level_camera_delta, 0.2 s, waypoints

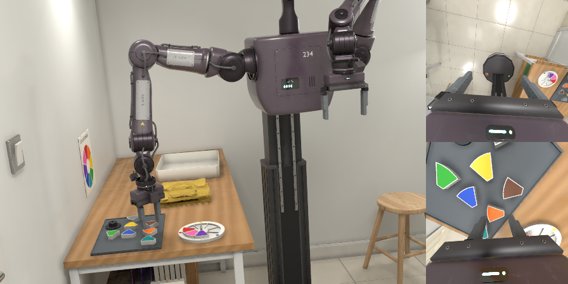R -268 623 1576, 0 100 0, 75 0 67, 51. L 376 276 1449, 0 100 0, -99 0 -16, 110. Base. Camera 678, -2 22 97, 100 8 0

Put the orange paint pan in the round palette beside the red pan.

R493508503500503500500 L500500500500500500500 B500500500
